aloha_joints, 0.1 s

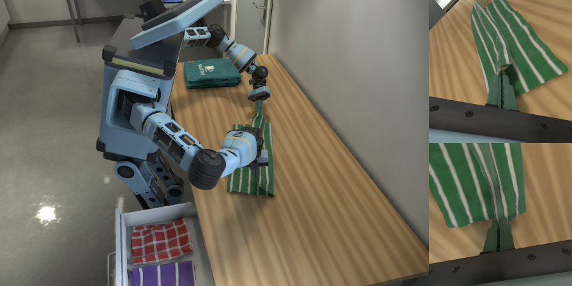R joints 87 46 -95 109 63 -74 -19, 454 -213 872, 18 -1 -98, 98 -6 18, 2. L joints 91 51 -111 74 -23 55 27, 491 242 873, -4 -81 -58, -69 44 -57, 2. Torso joints 488. Base. Camera 317 -1238 1893, -2 77 -64, 100 4 0
[1.581, 0.884, -1.938, 1.286, -0.406, 0.958, 0.474, 0.02, 1.527, 0.805, -1.665, 1.909, 1.092, -1.293, -0.323, 0.02, 0.488, 0.000, 0.000, 0.000]

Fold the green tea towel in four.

[1.550, 0.907, -1.913, 1.323, -0.446, 0.937, 0.342, 0.00, 1.498, 0.825, -1.680, 1.968, 1.011, -1.280, -0.254, 0.00, 0.488, 0.000, 0.000, 0.000]
